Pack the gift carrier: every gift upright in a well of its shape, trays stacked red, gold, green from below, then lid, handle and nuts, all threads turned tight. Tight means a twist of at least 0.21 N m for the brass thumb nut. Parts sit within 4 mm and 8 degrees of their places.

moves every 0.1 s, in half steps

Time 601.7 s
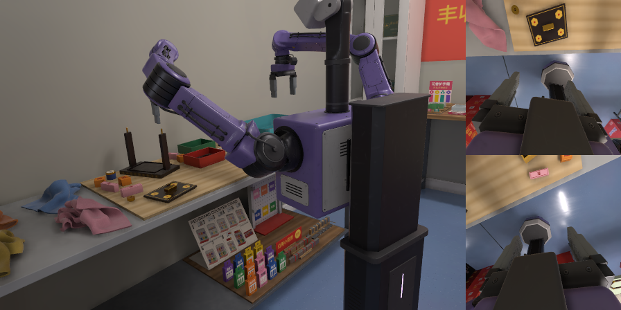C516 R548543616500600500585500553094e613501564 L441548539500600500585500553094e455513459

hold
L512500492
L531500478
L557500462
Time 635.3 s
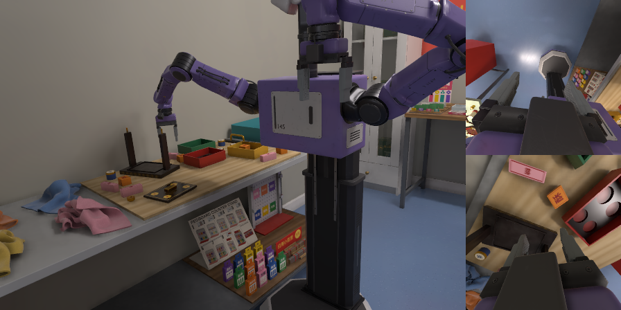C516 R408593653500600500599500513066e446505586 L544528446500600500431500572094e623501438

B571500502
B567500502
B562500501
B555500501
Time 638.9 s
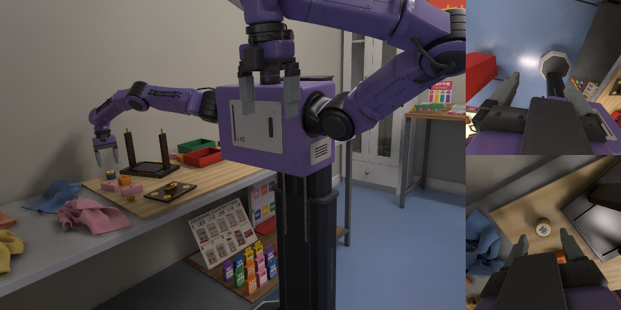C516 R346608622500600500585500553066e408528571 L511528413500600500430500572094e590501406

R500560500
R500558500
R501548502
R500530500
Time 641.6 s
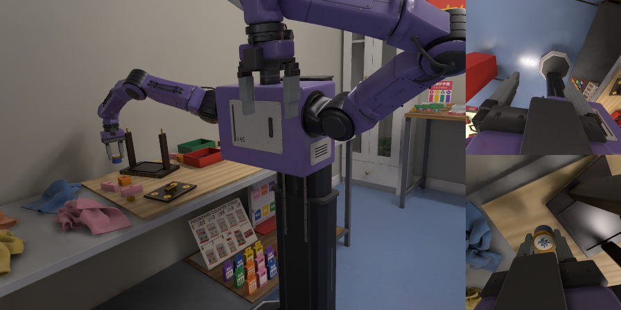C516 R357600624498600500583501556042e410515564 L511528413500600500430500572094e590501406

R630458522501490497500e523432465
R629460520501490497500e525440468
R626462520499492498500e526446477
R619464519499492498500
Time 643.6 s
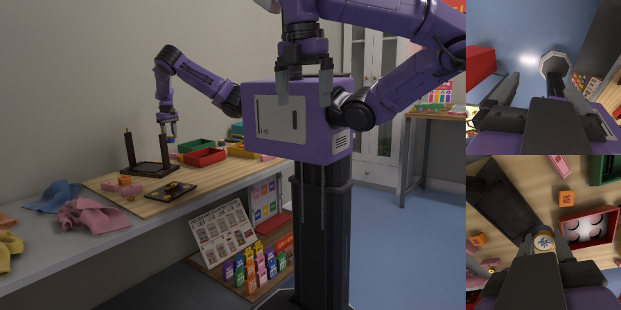C516 R415588651499600500577501564042e437498577 L533527435500600499430500572094e609501425

B484500500
hold
hold
hold
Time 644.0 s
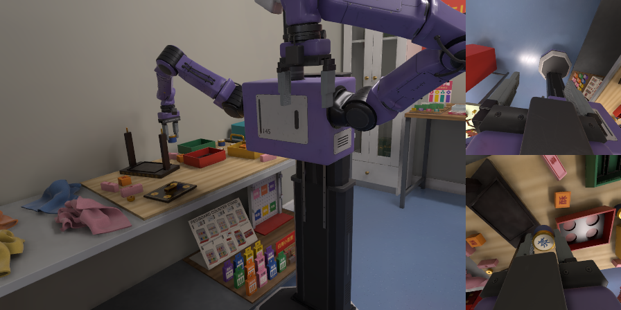C516 R415589652500600501577500564042e440498580 L533528435500600500430500572094e612501428

hold
hold
hold
hold
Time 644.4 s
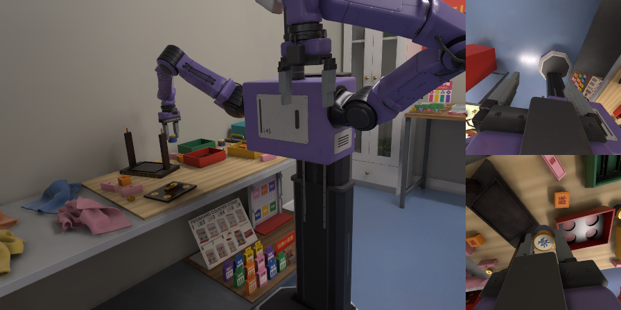C516 R416588652500600500577500564042e440498579 L534527435500600500430500572094e612501428

hold
hold
hold
hold
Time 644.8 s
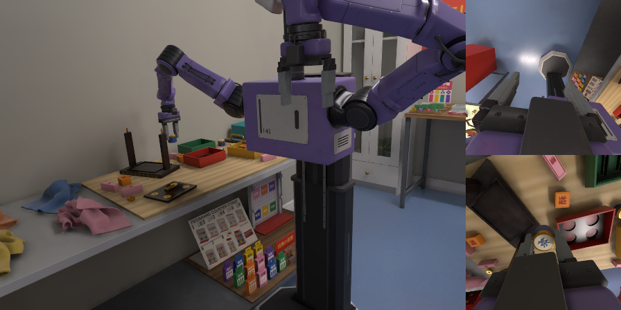C516 R416588652500600500577500564042e440498579 L534528435500600500430500572094e612501428

hold
R518510503500498500500
R539524507500496500500
R568540513500494500500
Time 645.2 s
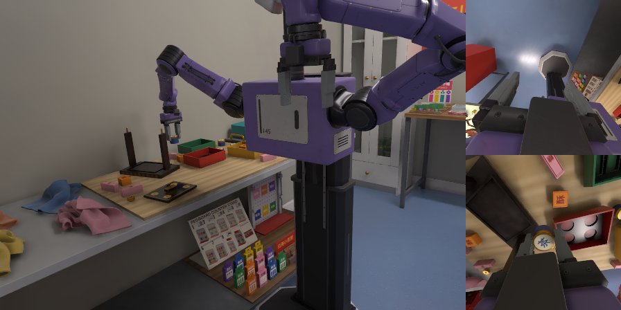C516 R419591653500600500576500565042e440498580 L533528435500600500430500572094e612501428

R585548517500494500500
R592552517500494500500
R591552515499492498500
R580546513e500512531
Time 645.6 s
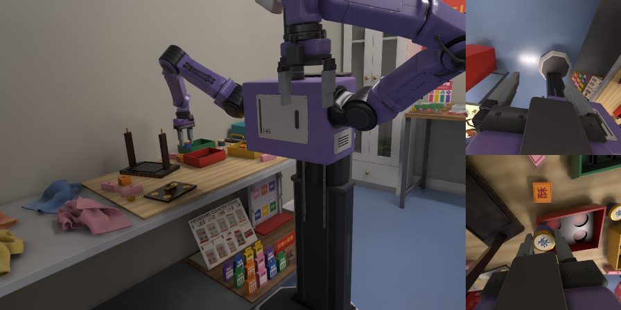C516 R434599655500600500574500568042e441498585 L533528435500600500430500572094e612501428

R564536510499494498500
R539522507
R519510505
hold
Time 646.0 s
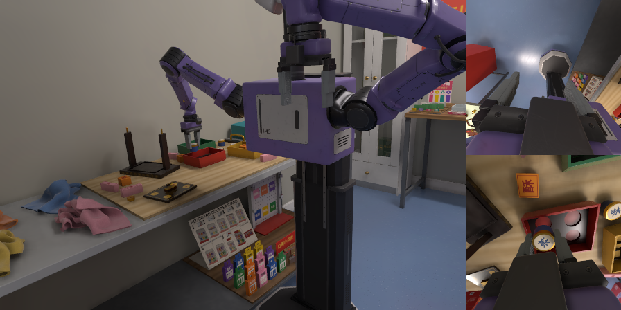C516 R440603657500600500572500569042e441499588 L533528435500600500430500572094e612501428

hold
hold
R502516499
R502532499501500502500
R500548500
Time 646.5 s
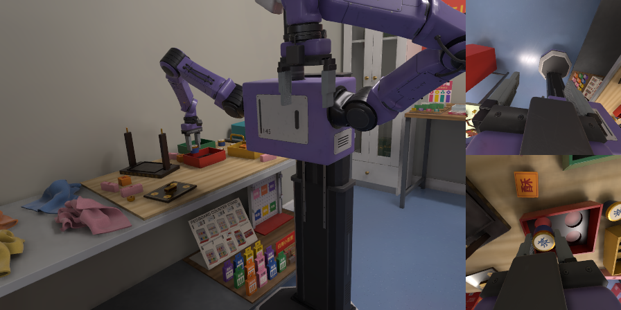C516 R441606657500600500572500569042e440500589 L534528435500600500430500572094e612501428

R500554500
R500552500
R499548498
R500536500
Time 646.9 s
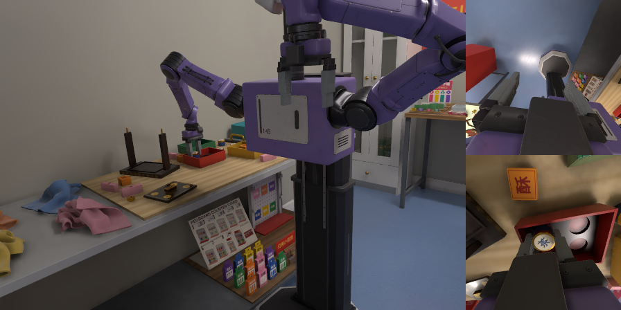C516 R440615657500600500572500569042e440503593 L533528435500600500430500572094e612501428

R500528500
R500516500
hold
hold
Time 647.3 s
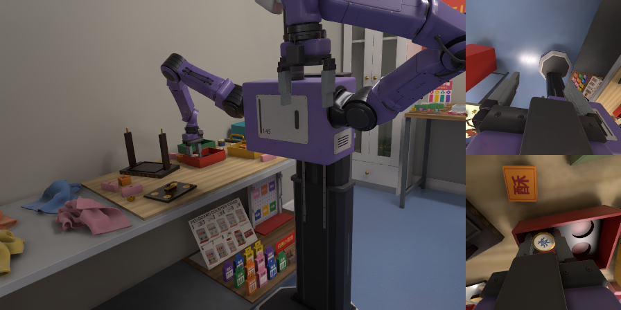C516 R440617657500600500572500569042e439505595 L533528435500600500430500572094e612501428

hold
R502500499500500500510
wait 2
R500500500
hold
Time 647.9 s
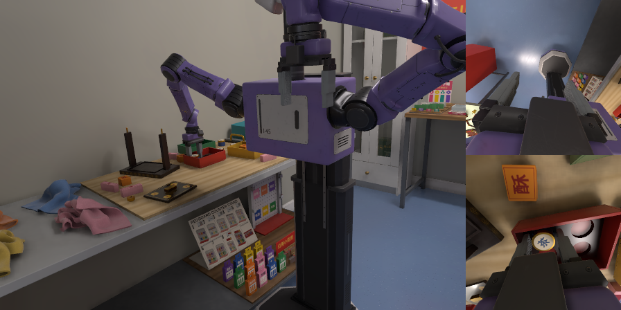C516 R441617657500600500572500569052e439505595 L533528435500600500430500572094e612501428

hold
R500472500
R501446495500498500500
R504434460500484500500e506456440
R509442422500466500500
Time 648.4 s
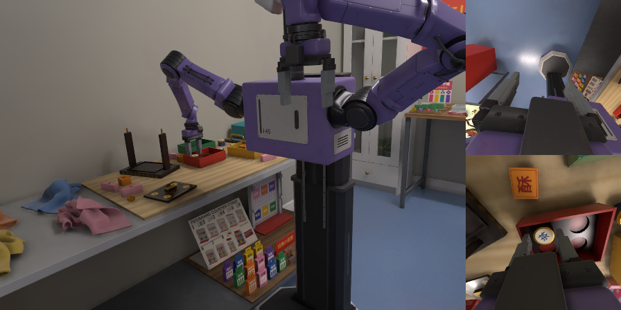C516 R441611655499600500571500570052e440501591 L533527435500600500430500572094e612501428

R513462385500452500500
R512480364500446500500
R506492359499444498500
R494498359499444498540e533458403
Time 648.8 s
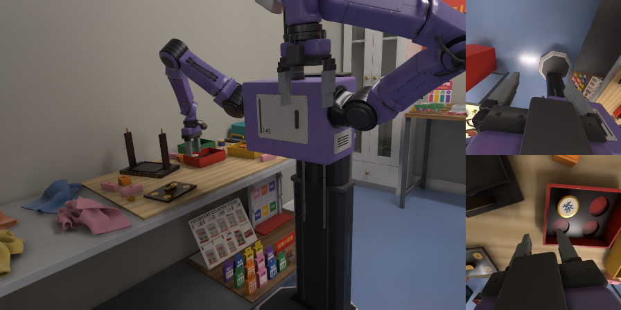C516 R442606635499600501549500587052e444492576 L533528435500600500430500572094e612501428

R467500368499444498540e529472405
R441500375499444498540e524484408
R424500378499442498512e526490415
R421500377499442498500e526494419
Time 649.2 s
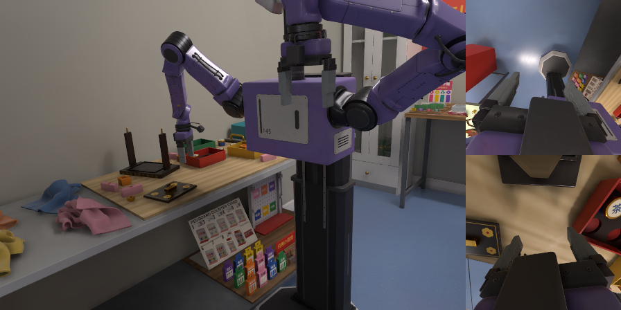C516 R435606614500600501519499598094e449488560 L534528435500600500430500572094e612501428

R421500380500442500500e526498426
R415500390498444501500e517504436
R397500415498444501500e500516458
R376500442497444499500e479528477
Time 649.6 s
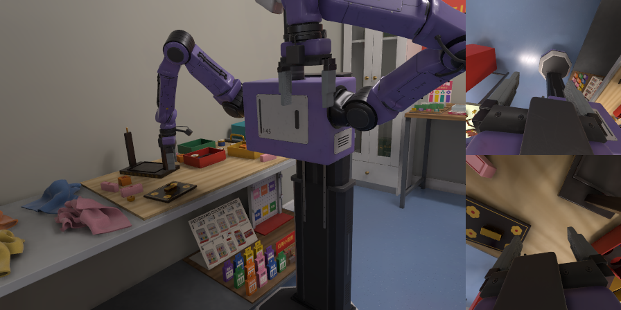C516 R422606596500600501486499599094e452488549 L534528435500600500430500572094e612501428

R360500461497442499500e465538496
R354502471498442501500
R354500474498444501500
R355500476498444501500
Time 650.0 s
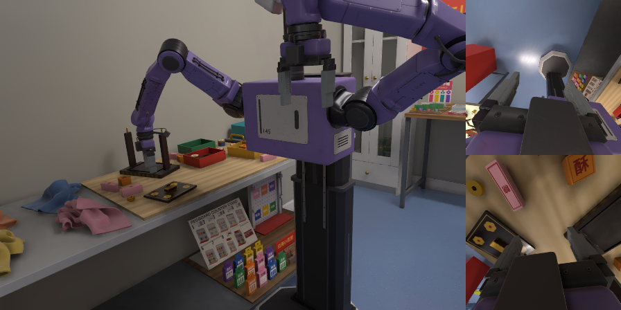C516 R399606590501600500455500589094e446495549 L533528435500600500430500572094e612501428

R355498476501444502500e449558524
R355498476501444502500e448564526
R356500474499446503500e449570531
R364500477499448503500e451572539
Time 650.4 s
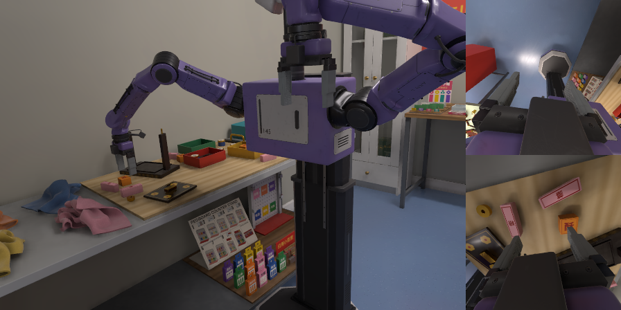C516 R375606586501600500429500571094e437505553 L533528435500600500430500572094e612501428

R383500480499456503500e456572540
R407498486499464503500e466562537
R441498491499478503500
hold
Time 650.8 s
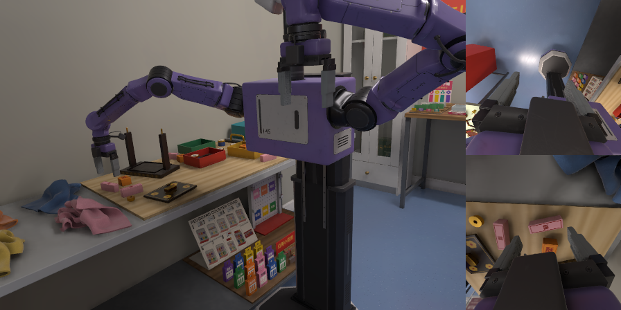C516 R358606583501600500415501553094e431516559 L533528435500600500430500572094e612501428

hold
hold
hold
R498500501500500500500
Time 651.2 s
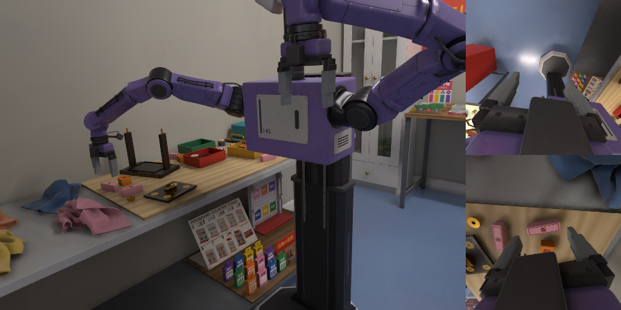C516 R357606582500600500415500552094e430517560 L534528435500600500430500572094e612501428

hold
hold
hold
R504516502
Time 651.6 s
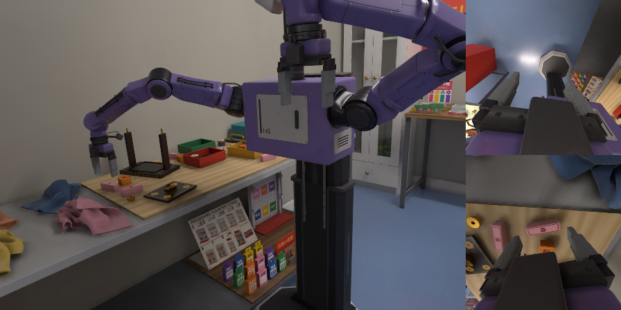C516 R357606583500600500415500552094e430517560 L533528435500600500430500572094e612501428

R506536506
R506554506
R502562503
R501558502
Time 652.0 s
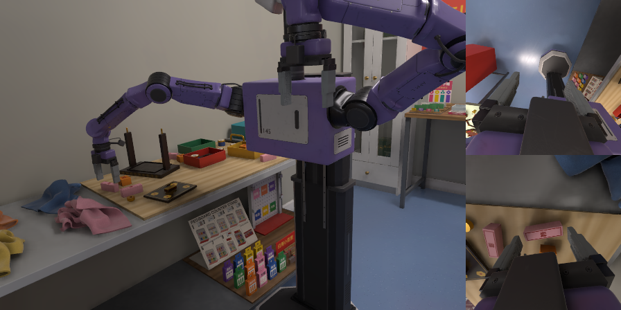C516 R358614583500600500415500552094e429520560 L533528435500600500430500572094e612501428

R500548500
R500530500
hold
R500504500
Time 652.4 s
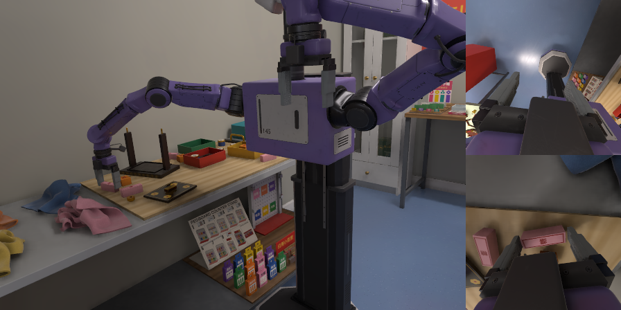C516 R358619583500600500415500552094e428524561 L533528435500600500430500572094e612501428

hold
hold
R500500500500500500460
R500500500500500500460
R500500500500502500460
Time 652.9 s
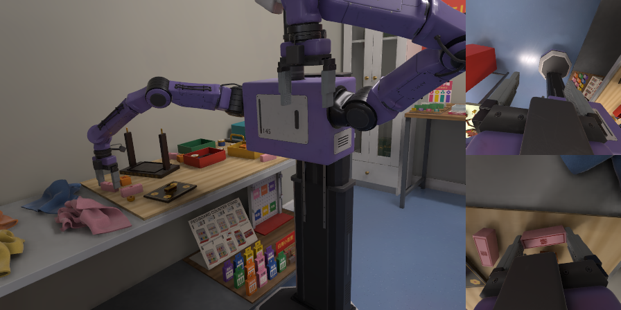C516 R358620583500600500415500552084e428525561 L533528435500600500430500572094e612501428

R500500500500502500490
R500500500500500500490
R500500500500500500490
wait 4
R500474500
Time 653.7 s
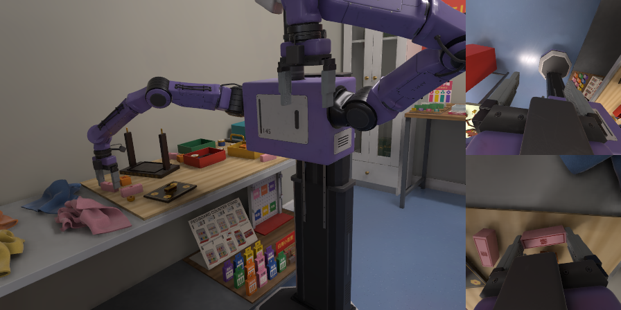C516 R358620583500600500415500553084e428525561 L533528435500600500430500572094e612501428

R502448503e509468492
R507418515
R517410532500502500500
R531426563500506500500
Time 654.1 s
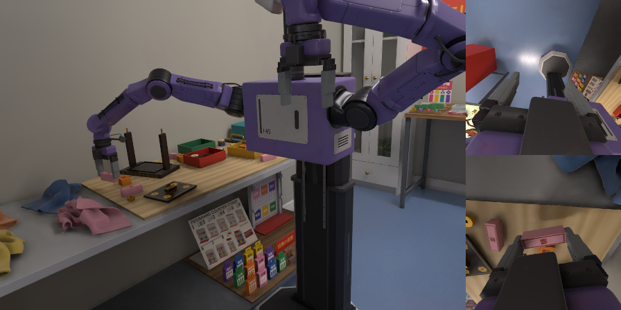C516 R359607586500600500415500553084e430518560 L533528435500600500430500572094e612501428

R543454595500508500500
R552480618502510499500e510466543
R555494626502510499500e506478548
R557498626502510499500e505484551
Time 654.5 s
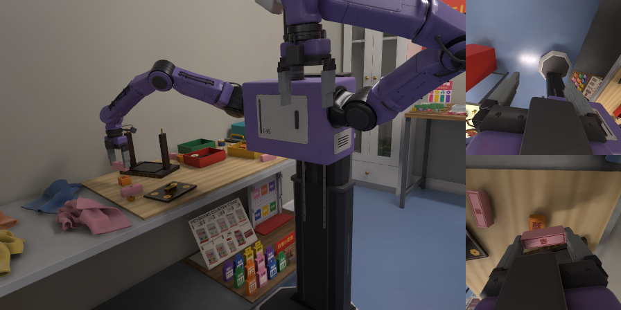C516 R367603605500600500418500558084e432510567 L533528435500600500430500572094e612501428

R557498626500510500500e504490556
R557498626500510500500
R557498626500510500500
R557500626502508499500
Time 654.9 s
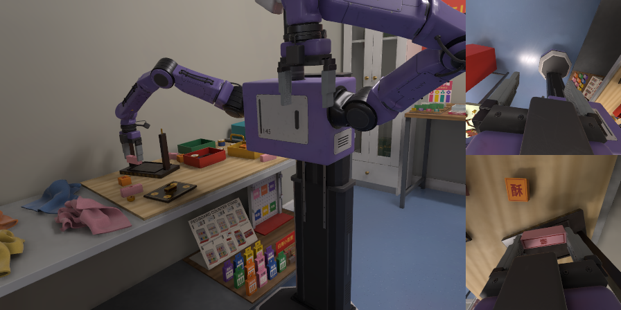C516 R376603626500600500422500562084e433509577 L533528435500600500430500572094e612501428

R557500626502508499500
R557500626500508500500
R556498625500510500500e509518569
R557500626500510500500
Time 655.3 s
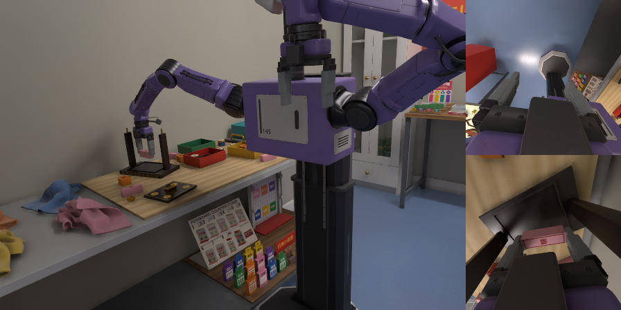C516 R385603647500600500425500566084e435510589 L533528435500600500430500572094e612501428

R555500626502510499500
R554500621500510500500
R553500615501510502500
R545500599501508502500
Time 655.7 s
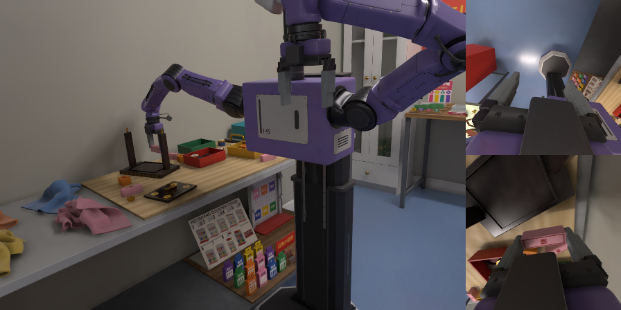C516 R394603666500600499429500570084e437515601 L533528435500600500430500572094e612501428

R536500579503506501500
R522500548
hold
hold
